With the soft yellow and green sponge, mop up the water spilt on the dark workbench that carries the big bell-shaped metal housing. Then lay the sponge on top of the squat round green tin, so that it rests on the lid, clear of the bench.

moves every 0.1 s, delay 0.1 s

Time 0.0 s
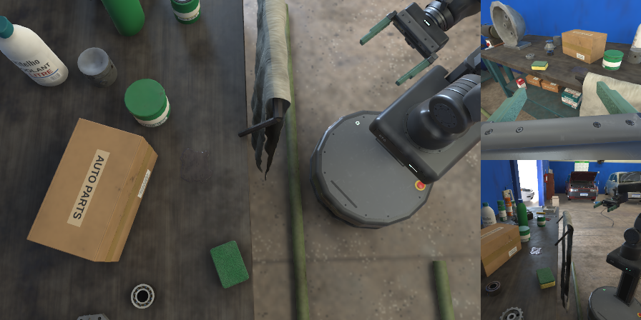C576 R572694355421525444441499581110e662637316

hold
R496501496500499500500
R491503490501498499500
R484507481502495498500
R477510471502492497497
R471513465503490496500
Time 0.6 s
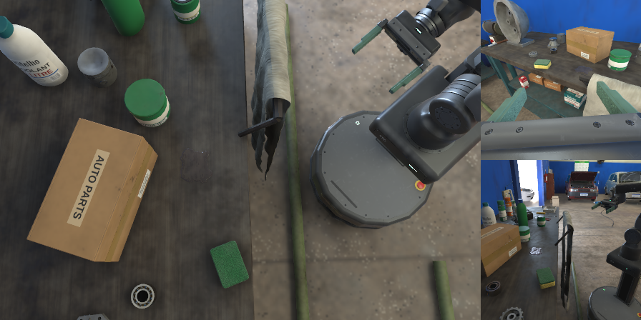C576 R567696349425527440437499578110e665636320

R469514463504489496495
R468515462504487496500
R468515461504486496500
R468515461505486496500
R469515461506485496497
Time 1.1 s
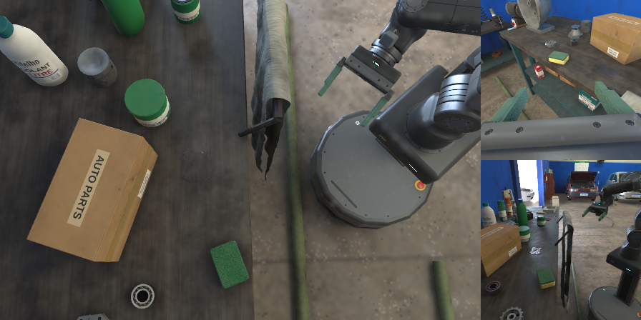C576 R550704329443537427421500561105e660631342

R470516462506484496500
R471516463506484496500
R471515465507485497500
R472515465507485498500
R472515466507484498500
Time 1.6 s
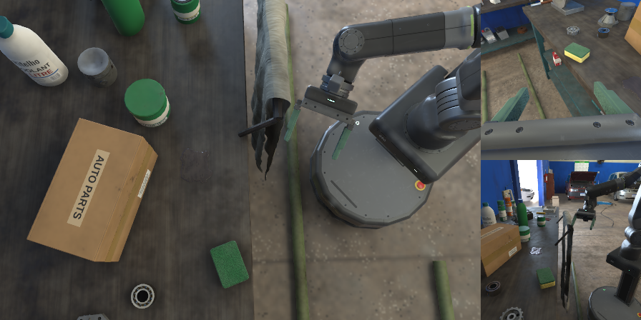C576 R534712309469550419406499535102e632629349

R472515467507484498496
R473515467507485499500
R473516466507485499495
R472516466507484500500
R471516466507484500500
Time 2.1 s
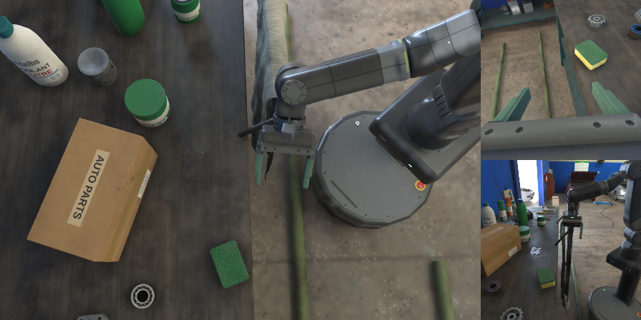C576 R518721291495561421400500506097e604635343

R470516466506485500500
R470516466506486501500
R470517466506487502500
R470517466506487502500
R470516467505488501500
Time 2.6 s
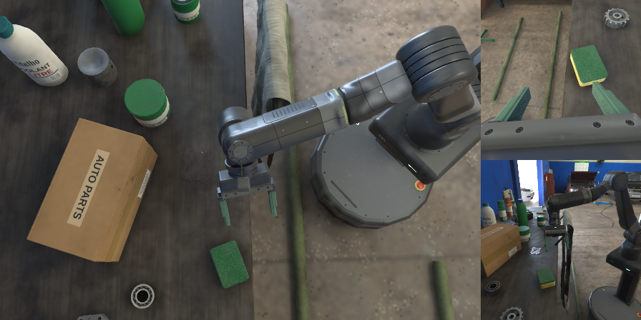C576 R499731270517572433403500475097e575653327

R471515469504490501500
R477512474503493502500
R484508482502495502500
R492504490
R497501497
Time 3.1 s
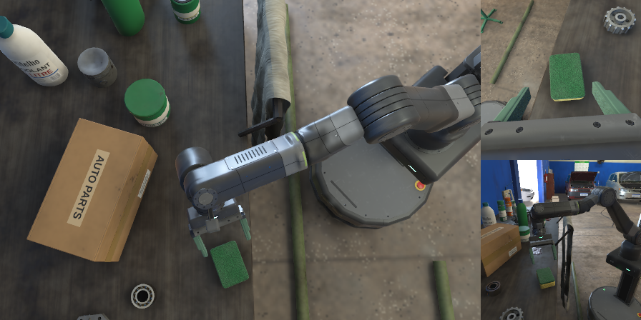C576 R488737258524576439407500463097e563668317

hold
hold
hold
hold
hold
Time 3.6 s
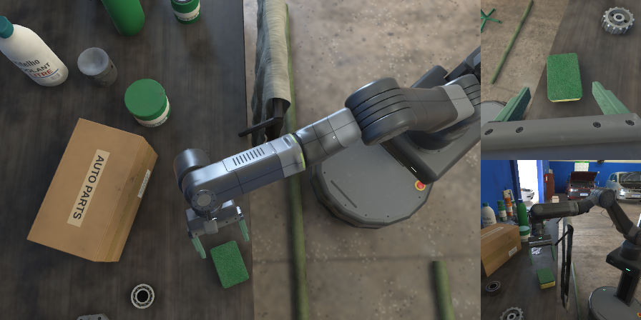C576 R487737258524576439407500463097e562669317

R502498500
hold
hold
R502500499
R502502494
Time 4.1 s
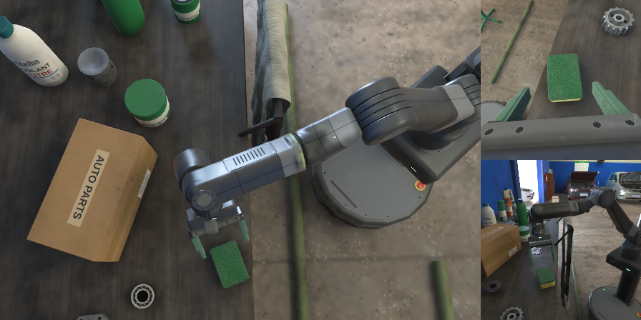C576 R487737258524576439407500464097e562669317

R502506489
R504514483
R506521480
R507523482
R507520486
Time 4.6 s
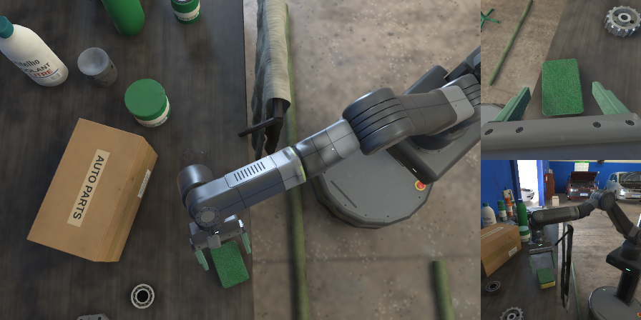C576 R489746249524576439407500463097e561673312

R506515489
R505511492
R503505496
hold
R501499500
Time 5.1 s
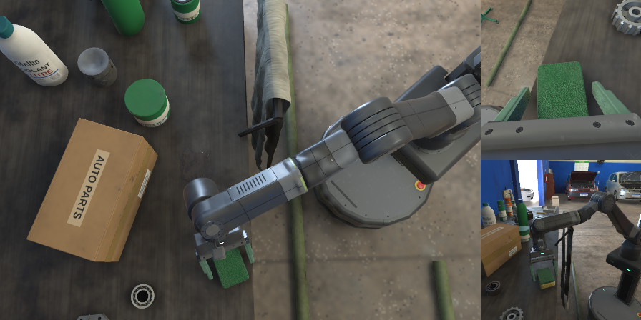C576 R491751246524576439407500464097e561674310

R501499500500500500460
hold
hold
hold
hold
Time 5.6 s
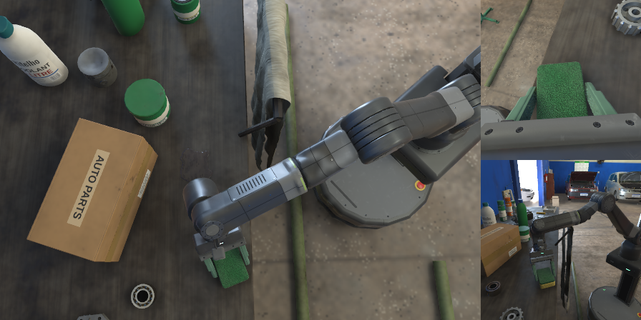C576 R490751246524576439407500464063e561675310

hold
hold
hold
R501492503
R499483508500502500500
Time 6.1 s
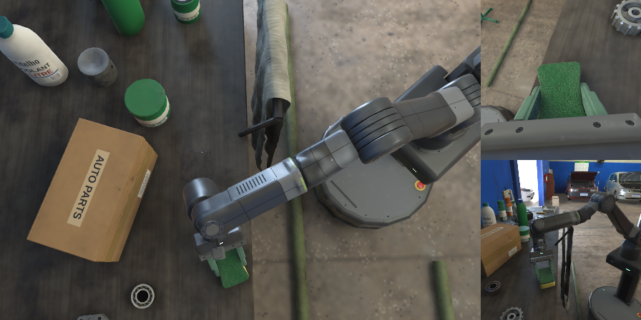C576 R491751246524576439407500463058e561674310

R495476518500506500500
R492476529500511500500
R489484538500515500500
R489493542500517500500
R488498541500517500500
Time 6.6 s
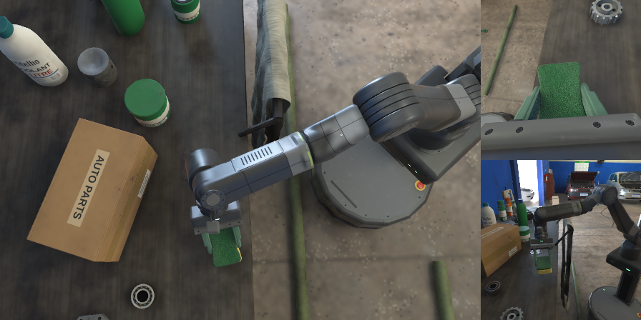C576 R485741262511575435401500484058e565664320

R488498540500517500500
R488498539500517501500
R489497539500517501500
R489498540501518500500
R488499542501518500500
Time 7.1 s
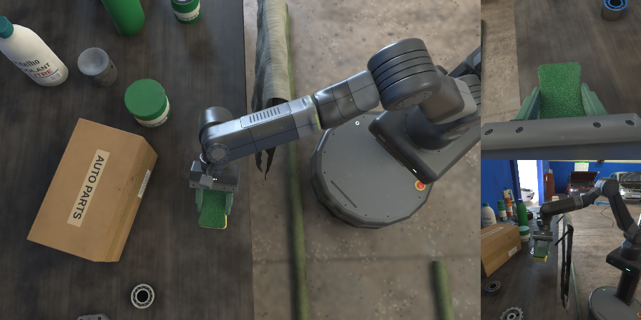C576 R479741282491575435401500514058e569658329

R488501543500516500500
R489506541500514500500
R492510530500510500500
R497511518501505500500
R499507508501502501500
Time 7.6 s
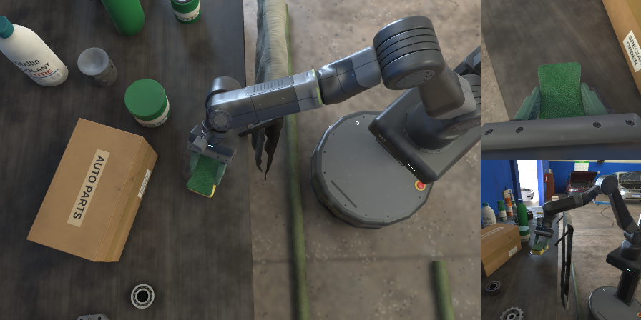C576 R473745302475575439408500538058e570655338

hold
hold
hold
R500505500
R498512501
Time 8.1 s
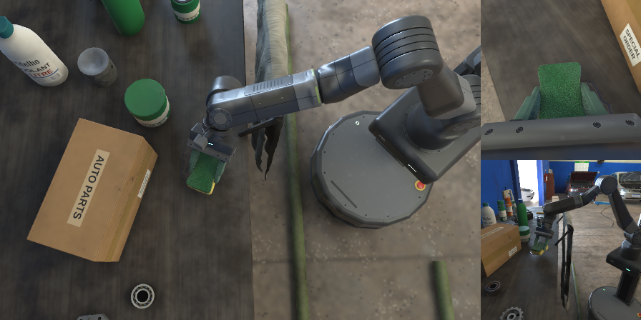C576 R473746303474576440408500539058e570655338

R496515502
R493513503
R488506506
R484502508
R482501508
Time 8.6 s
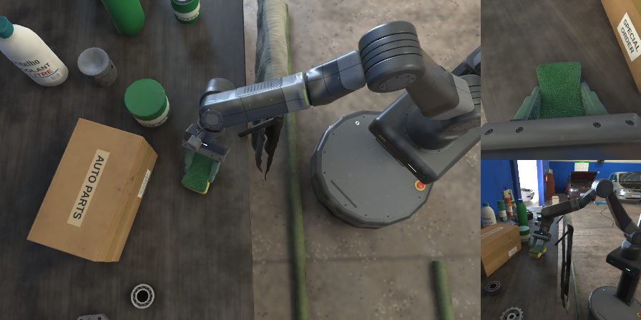C576 R468751305475576440408500539058e565659339

R482500508
R483500509
R485500510
R491500513500501500500
R499500517
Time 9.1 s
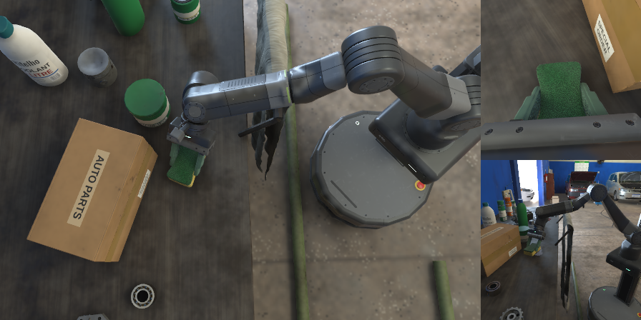C576 R458752310475575439408500539058e558666341

R508499515
R515499509
R520500501
R521500495
R521500492
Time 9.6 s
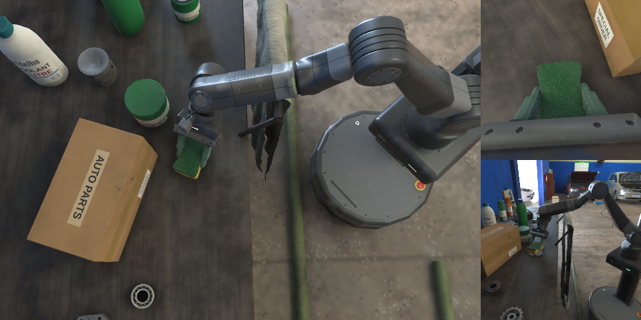C576 R464751314474575440408500539058e561663343

R521500491
R521499491
R520496492
R514484495
R506470500500502500500
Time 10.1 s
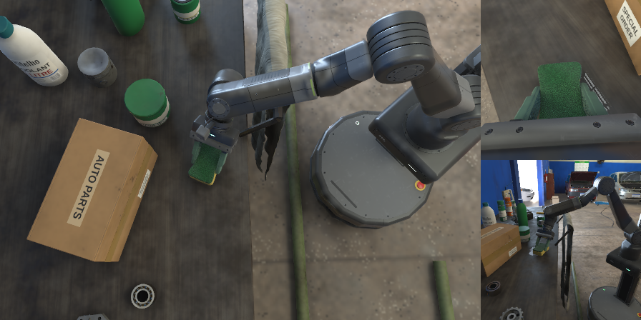C576 R474750310474575440408500539058e568656342

R494462510500507500500
R482460519500510500500
R474462525500513500500
R470466528500515500500
R468471530500515500500
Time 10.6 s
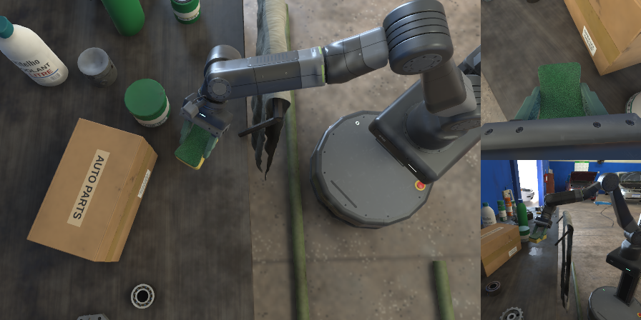C576 R466731318465576445416500554058e574651344

R466476533500515500500
R466482533500514501500
R468487531500512501500
R475490524500508501500
R483493516500505500500
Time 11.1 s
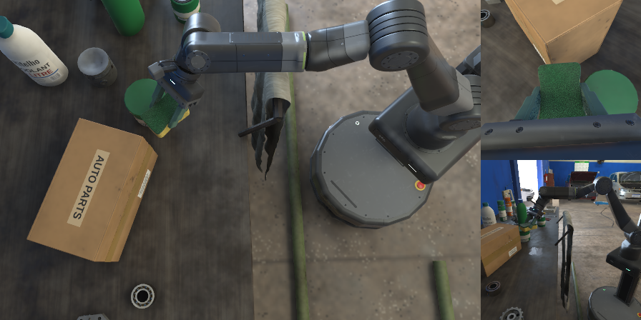C576 R448721336452576455432500573058e568657348

R493496509
hold
R502498499500500501500
hold
hold
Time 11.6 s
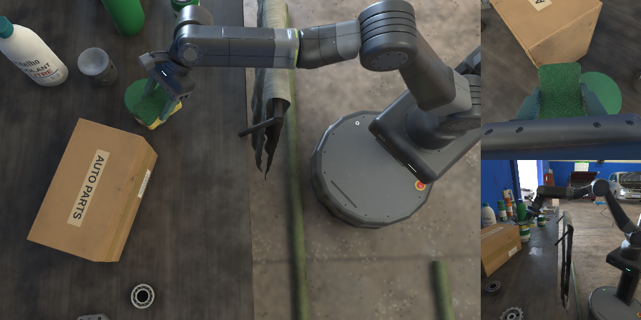C576 R444720339451575457434500575058e564659349

R497500505
R491501510
R484503516
R481505520
R482509519
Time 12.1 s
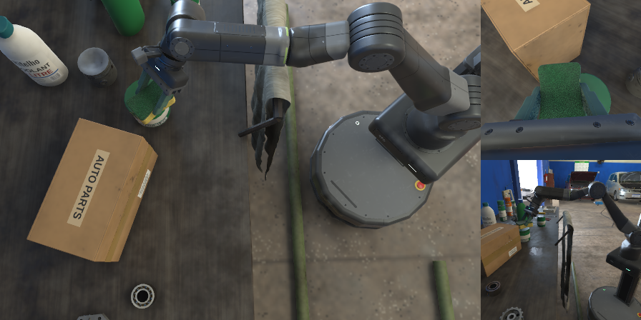C576 R439721344451576457434500575058e560664351

R486512515
R492513509
R497512505
R500506501
hold
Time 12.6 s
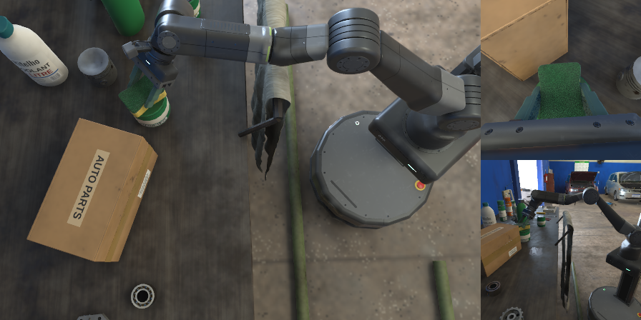C576 R433728350451575457434500575058e553673355

hold
hold
hold
R502499500500500500538
hold
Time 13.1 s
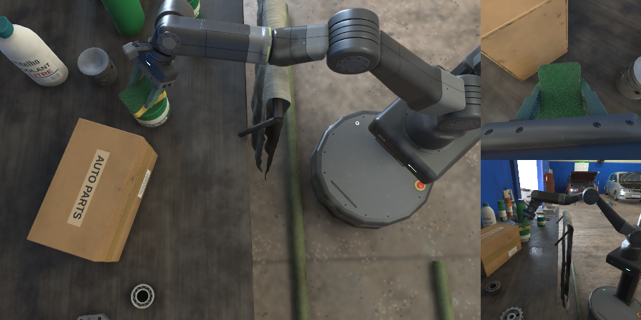C576 R433728350451575457434500575058e553673355

hold
hold
hold
hold
R503495501
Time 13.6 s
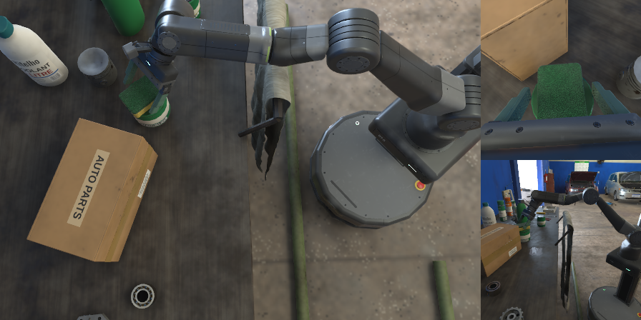C576 R433728350451576457434500575096e553673355

R506490503
R509482506
R512475509
R516470513
R519468515
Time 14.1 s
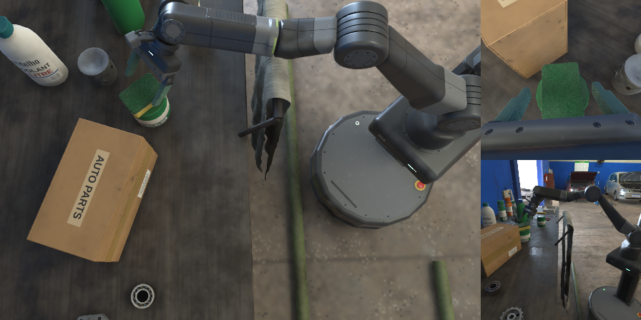C576 R436720353451575457434500575096e556669356

R519467516
R520469516
R518473514
R514480511
R508488506
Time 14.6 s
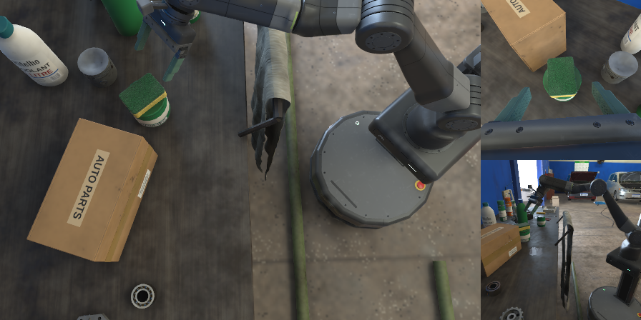C576 R446704361451575457434500575096e564660359

R504495502
hold
hold
hold
hold
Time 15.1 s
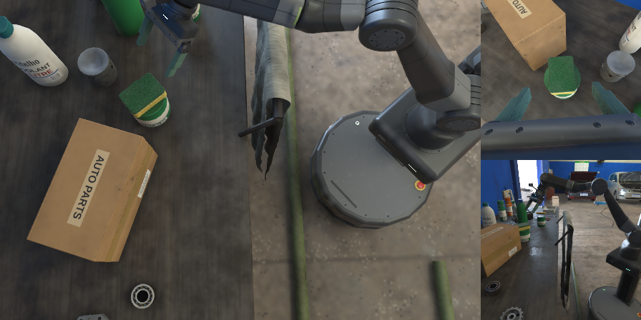C576 R447703362451576457434500575096e566659360

hold
hold
hold
hold
hold
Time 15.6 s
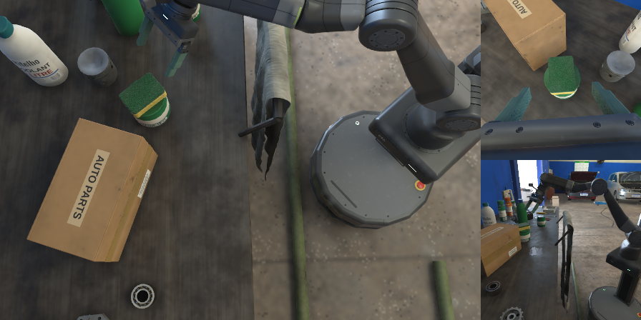C576 R447703362451576457434500575096e566659360

hold
hold
hold
hold
hold
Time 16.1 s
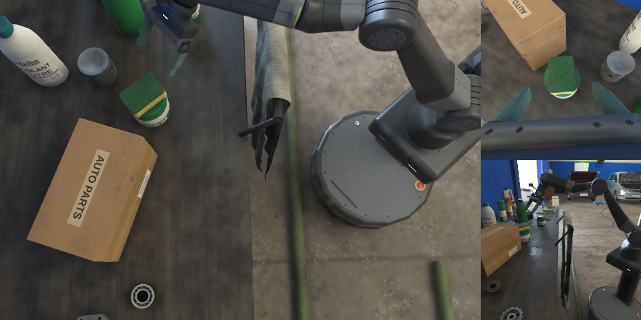C576 R447703362451576457434500575096e566659360

hold
hold
hold
hold
hold
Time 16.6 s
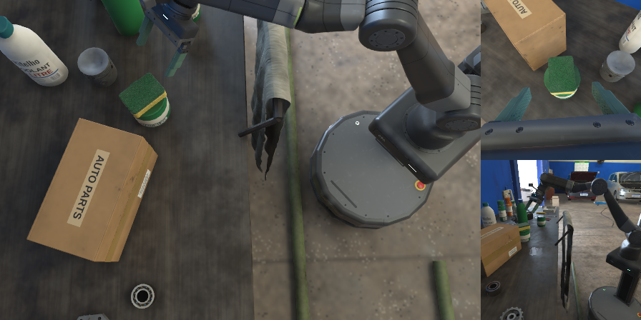C576 R447703362451576457434500575096e566659360

done
